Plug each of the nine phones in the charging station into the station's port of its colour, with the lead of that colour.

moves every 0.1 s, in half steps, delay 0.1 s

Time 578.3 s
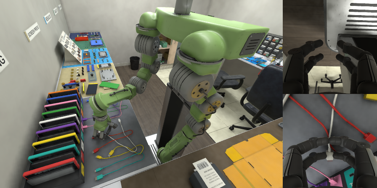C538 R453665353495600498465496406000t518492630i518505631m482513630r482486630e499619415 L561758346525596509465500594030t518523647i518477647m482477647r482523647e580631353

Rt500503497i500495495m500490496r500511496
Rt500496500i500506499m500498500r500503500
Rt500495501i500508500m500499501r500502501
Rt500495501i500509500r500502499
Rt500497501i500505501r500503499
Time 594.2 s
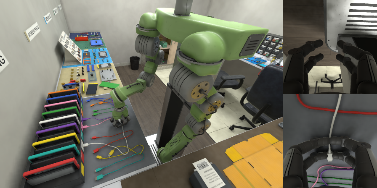C538 R474669376498600504412500452000t518494630i518506630m482512629r482488630e514621438 L561758346525596509465500594030t518523647i518477647m482477647r482523647e580631353

R506486528495506505500
R513478548493512504500e533496549
R519474566495516503500e542498555 Le500502500
R524482572502518500500e540500549 Le498500500
R525496566507516496500e532500537 Le496498499
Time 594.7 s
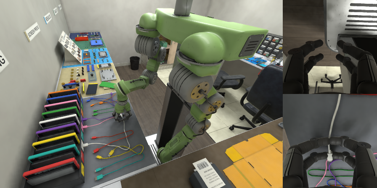C538 R476665386495600499409495459000t518494630i518506630m482512629r482488630e521621448 L560758346525596509465500594030t518523647i518477647m482477647r482523647e580631353

R520514546508512494500e523502524 Le496498499
R510524525505506495500
R504524509
R500518502
hold
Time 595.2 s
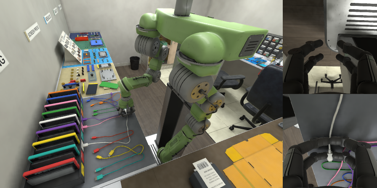C538 R481668396498600504405500467000t518494630i518506630m482512629r482488630e527622454 L561758346525596509465500594030t518523647i518477647m482477647r482523647e579631353

hold
R500500500
hold
hold
hold
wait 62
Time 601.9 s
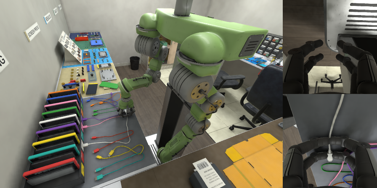C538 R481669396498600504405500467000t518494630i518505630m482512630r482488630e527622454 L561758346525596509465500594030t518523647i518477647m482477647r482523647e579631353

Rt501515488i500476481m500476483r500524483
Rt501507494i500487490m500485491r500516491
Rt501494499i500504498m500499498r500502498
Rt500489501i500512500m500506501r500495501
Rt500488501i500513500m500507501r500493501
Ri500512502m500507501r500493501
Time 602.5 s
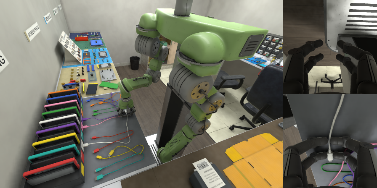C538 R481669396498600504405500467009t519487630i518511629m482514630r482486630e527622454 L561758346525596509465500594030t518523647i518477647m482477647r482523647e579631353

Rt500496501i500505501m500503501r500497501
Ri500501500
Rt500500501m500499500r500501500
R500498500
hold
Rt500501500
R499496498
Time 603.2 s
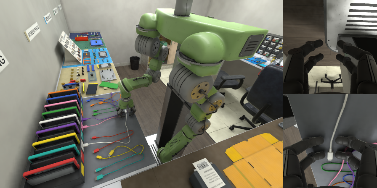C538 R481669396498600504405500467021t519481631i518519630m482518631r482482631e527622454 L561758346525596509465500594030t518523647i518477647m482477647r482523647e579631353

R499488496
R498480489500496500500
R497474470500486500500
R492476447500474500500
R486482421500460500500
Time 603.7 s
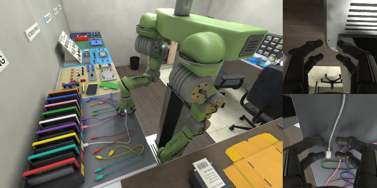C538 R481665393498600504407500463021t519482631i518519630m482518631r482482631e524621452 L561758346525596509465500594030t518523647i518477647m482477647r482523647e579631353

R482488403500450500500
R480492394500444500500
R480494394500442500500e453498415
R480492394498442500500e458488416
R480492396498442500500e463488415 Le501500502
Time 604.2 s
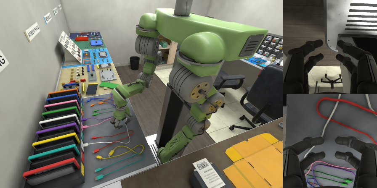C538 R476662368497600504433500426021t519482631i518519630m482518631r482482631e511621432 L561758346525596509465500594030t518523647i518477647m482477647r482523647e579630353

R477494398498442500500
R475494397498442501500
R473494397498442501500
R473494397498442500500
R473494397496442499500
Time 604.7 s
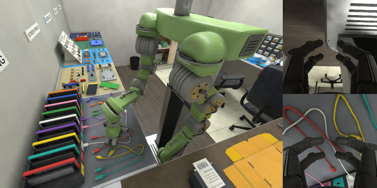C538 R470660340496600502481501402021t519482631i518519630m482518631r482482631e501618407 L561758346525596509465500594030t518523647i518477647m482477647r482523647e579631353

R472494401496442501500
R473494405498444501500
R475494416498452501500
R481496440496466501500
R488498466496478501500
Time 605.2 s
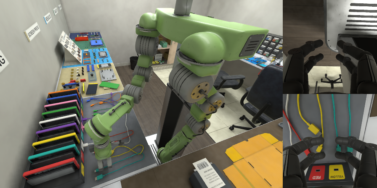C538 R463658313496600500532501405021t519482631i518519630m482518631r482482631e492612384 L561758346525596509465500594030t518523647i518477647m482477647r482523647e579631353

R493500488
hold
hold
R501500502500500500500
hold
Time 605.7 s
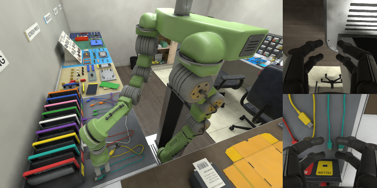C538 R462658309496600498541500409021t519482631i518519630m482518631r482482631e491611380 L561758346525596509465500594030t518523647i518477647m482477647r482523647e579631353

hold
hold
hold
R501498504
hold
hold
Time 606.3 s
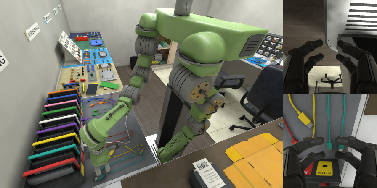C538 R462658309496600498541500409021t519482631i518519630m482518631r482482631e491611380 L561758346525596509465500594030t518523647i518477647m482477647r482523647e579631353

R500502502499500494500
R498508501500500484500
R495514503500502473500
R496520501500502467500
R498526501501502471500
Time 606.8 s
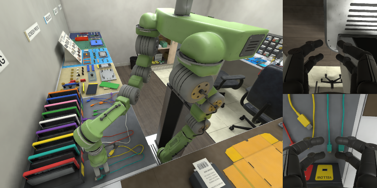C538 R462660309507600498540496409021t519482631i518519630m482518631r482482631e488609379 L561758346525596509465500594030t518523647i518477647m482477647r482523647e579631353

R498530501501502480500
R500526502500500490500
R500518502
hold
R501504504
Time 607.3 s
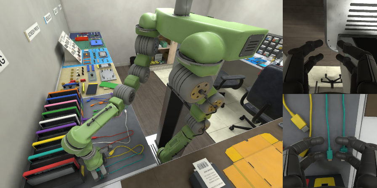C538 R461667308523597499539490408021t519482631i518519630m482518630r482482631e482608377 L560758346525596510465500594030t518523647i518477647m482477647r482523647e579631353

hold
hold
Rt500503500i500498501m500499502r500503500
Rt500505500i500495500m500496501r500505500
Rr500505500
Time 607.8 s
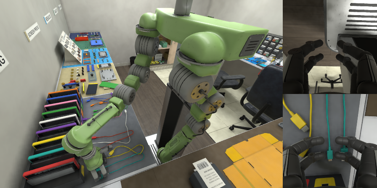C538 R461667308523597499539490408019t519483631i518518631m482516630r482483631e483608378 L561758346525596509465500594030t518523647i518477647m482477647r482523647e579631353

Rt500504500i500495500m500496501r500505500
Rt500503500i500495500m500496501r500505500
Rt500503500i500495500m500501501r500503500
Rt500504499i500495500m500501500r500500499
Rt500504500i500495500r500500499
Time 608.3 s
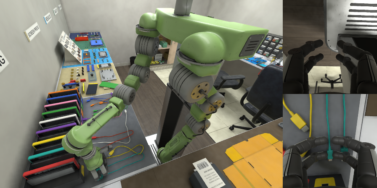C538 R461667309523597499539490408005t519489631i518510631m482513631r482488632e483608378 L561758346525596509465500594030t518523647i518477647m482477647r482523647e579631353

Rt500504500i500495500
Rt500504500i500496500
Rt500499499i500499499r500501499
Rt500500498i500497498m500497499r500504498
hold
Rt500503498i500495497m500495498r500507497
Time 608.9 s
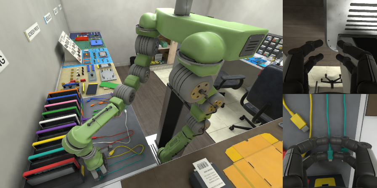C538 R461667309523597499539490408000t519492630i518506630m482513630r482488630e483608378 L561758346525596509465500594030t518523647i518477647m482477647r482523647e579631353

Rt500502500i500497499m500497500r500504499
Ri500498499
hold
R501500502m500497499
R501492502
R505478505500502500500e501502502
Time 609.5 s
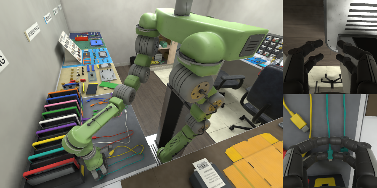C538 R461667309523597499539490408000t519493630i518505630m482513630r482488631e483608378 L561758346525596509465500594030t518523647i518477647m482477647r482523647e579631353

R516458512500510500500e511504515
R528442521500520500500
R547434534500532502500
R563432546501544502500
R572428552501552502500
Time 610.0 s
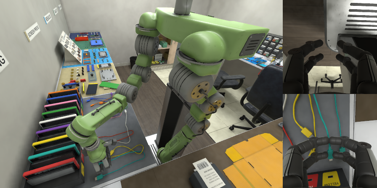C538 R467656312521598495525490404000t519493630i518505630m482513630r482488631e487609384 L561758346525596510465500594030t518523647i518477647m482477647r482523647e579630353

R573432555502554500500
R573444557504552501500
R572462560506552499500
R572484567507554498500e542500572
R573504573509554496500e540522575
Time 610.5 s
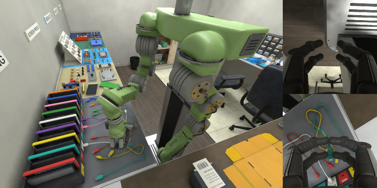C538 R486640327514598487477491403000t519493630i518505630m482513630r482488631e501606403 L561758346525596510465500594030t518523647i518477647m482477647r482523647e579630353

R572514579509552496500
R569520580508552494500
R557528581506552493500
R536536583506552493500
R507548584503554495500
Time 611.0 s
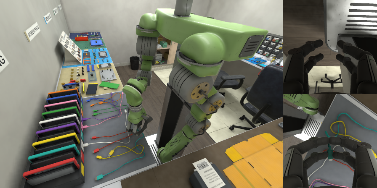C538 R504644347511598486434497425000t519493630i518505630m482513630r482488631e510610426 L561758346525596509465500594030t518523647i518477647m482477647r482523647e580631353

R484558585499554496500
R472562582499550498500
R470562575499544498500
R477556554498532500500
R486550532500520500500
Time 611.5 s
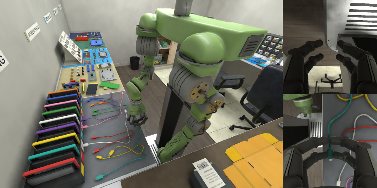C538 R501659369507598481407500464000t519493630i518505630m482513630r482488631e517615453 L561758346525596509465500594030t518523647i518477647m482477647r482523647e580631353

R493536513
R498522501
R500510498t500501499
R500504500
hold
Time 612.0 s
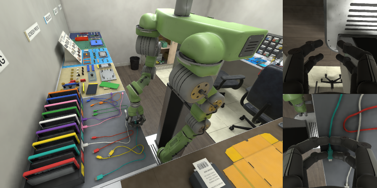C538 R499667373506598480404500472000t519493630i518505630m482512630r482488631e519618458 L561758346525596509465500594030t518523647i518477647m482477647r482523647e580631353

hold
Ri500498499
Rt500498499i500502499m500500501r500501498
R500502500t500492500i500509500m500504501r500496499e500508500
Rt500488501i500514500m500507501r500493499e500508500
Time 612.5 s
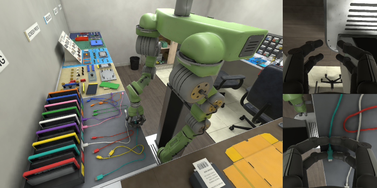C538 R499667373505598480404500472000t519491630i518506630m482512629r482488631e519618458 L561758346525596509465500594030t518523647i518477647m482477647r482523647e580631353

Rt500490501m500508501r500492500
hold
Rm500502501r500497501
hold
hold
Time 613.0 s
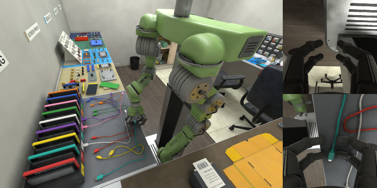C538 R499667373506598480404500472023t519480631i518519630m482520631r482480630e519619458 L561758346525596509465500594030t518523647i518477647m482477647r482523647e580631353

R500498500m500500499
Rm500500499r500501500e500510498 Le498500500
hold
R498498500
R498490500e499508498 Le498500500
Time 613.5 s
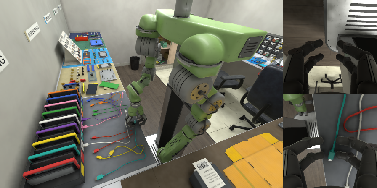C538 R499667373506598480404500472024t519480631i518520630m482520630r482480631e519620457 L561758346525596509465500594030t518523647i518477647m482477647r482523647e580631353

R498484500500498500500e498512493 Le496500499
R496478493502488500500e495512478 Le496500499
R492474482502474500500e489508460
R484480465506452501500e480506436
R478488454507434504500
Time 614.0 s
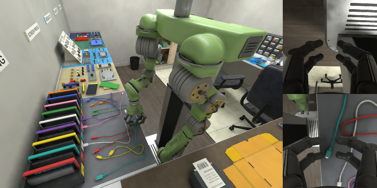C538 R498662371508598482409500459024t519480631i518520630m482520630r482480631e518623453 L561758346525596509465500594030t518523647i518477647m482477647r482523647e579631353

R473492448507424506500
R471494448506420508500
R471494448504418507500e471478425 Le502500500
R471496448504418507500e475468432 Le504500501
R468496451502420509500e478478437
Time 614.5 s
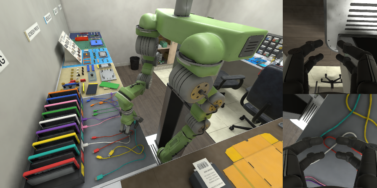C538 R491660357510599496460500408024t519480631i518520630m482520630r482480631e510621431 L561758346525596509465500594030t518523647i518477647m482477647r482523647e579630353

R466496453500418510500e479488441
R464496452498418510500e482490446
R462496452498418510500e482496448
R460496451496418509500e483498451
R460496451494420509500
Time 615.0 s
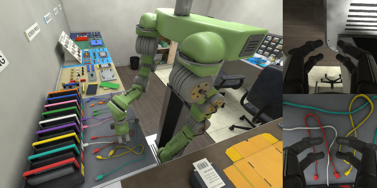C538 R481659344503600501535500406024t519480631i518520630m482520630r482480631e505616414 L561758346525596509465500594030t518523647i518477647m482477647r482523647e579631353

R460494451494424509500
R463496456494430507500
R473498469495446505500
R482498481495466503500
R492498492498484501500
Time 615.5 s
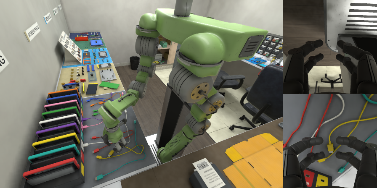C538 R471659332498600497583500444024t519480631i518520630m482520630r482480631e500618403 L561758346525596509465500594030t518523647i518477647m482477647r482523647e580631353

R499498498498494501500
R500500502
hold
R500502502
R501514502
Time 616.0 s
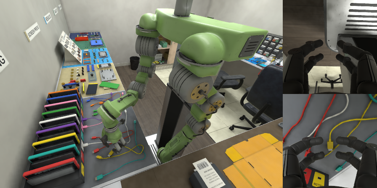C538 R471658332497600496585500448024t519480631i518520630m482520630r482480631e499619402 L561758346525596509465500594030t518523647i518477647m482477647r482523647e580631353

R503528503
R503540505500498500500
R501542504
R500532502
R500520502
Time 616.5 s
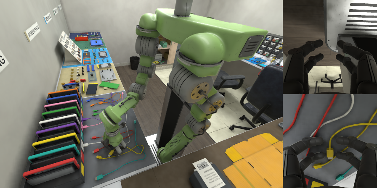C538 R471667332498600496586500448024t519480631i518520630m482520630r482480631e500623404 L561758346525596509465500594030t518523647i518477647m482477647r482523647e580631353

hold
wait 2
Rt500505500i500495500m500495500r500505500
hold
Rr500505500
Rt500503500i500495500m500495500r500505500
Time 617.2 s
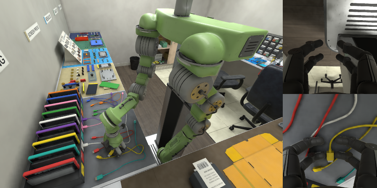C538 R471669332498600496586500448017t519483630i518517630m482517630r482483631e500624404 L561758346525596509465500594030t518523647i518477647m482477647r482523647e580631353

Rt500503500i500495500m500498500r500501500
Rm500501500
Rt500503500i500495500m500501500r500500499
Rt500504500i500495500
Ri500495500
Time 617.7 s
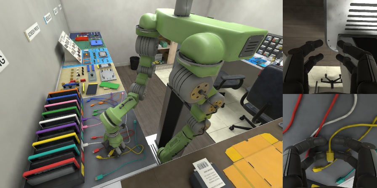C538 R471669332498600496586500448008t519487630i518511630m482516631r482485631e500624404 L561758346525596509465500594030t518523647i518477647m482477647r482523647e580631353

Rt500504500i500495500
Rt500503500i500495500
Rt500504500i500495500
Ri500494500
Rt500504500
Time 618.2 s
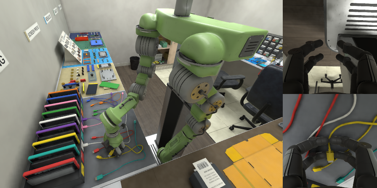C538 R471669332498600496586500448000t519491631i518506631m482516631r482485631e500624404 L561758346525596509465500594030t518523647i518477647m482477647r482523647e580631353

Rt500502499i500498499
Rt500507495i500488492m500489495r500511495
Rt500514489i500479483m500479487r500521487
Rt500518485i500472476m500473481r500527481
hold
